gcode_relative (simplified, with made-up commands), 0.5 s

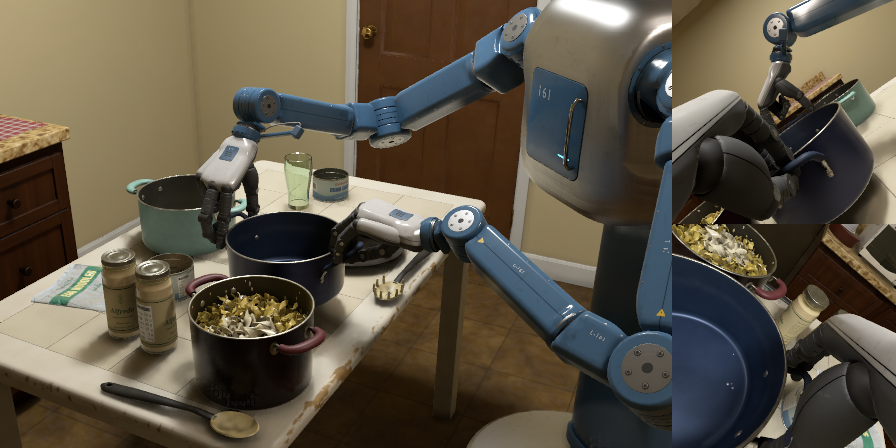R 738 -328 158, -1 0 -100, 75 66 -1, 105, tips 20 3 178, 33 134 181, 7 123 178, -15 61 79, -31 60 72. L 540 -113 164, 42 -47 -78, -52 58 -62, 0, tips 22 -60 174, 30 -73 176, 6 -68 176, -17 -79 172, -40 -74 155. Camera 1011 1189 848, -29 -87 -41, -95 31 1

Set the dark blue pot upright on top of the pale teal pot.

T1 G91 G1 X15.6 Y-59.5 Z66.4 A-0.2 B-0.1 C-2.6 S90.4
T2 G91 G1 X26.5 Y-49.7 Z68.1 A-0.1 B0.0 C-2.6 S0.0
T2 M100 (thumb) 0.3 -1.1 -0.6
T2 M100 (little) 1.0 0.7 -0.9
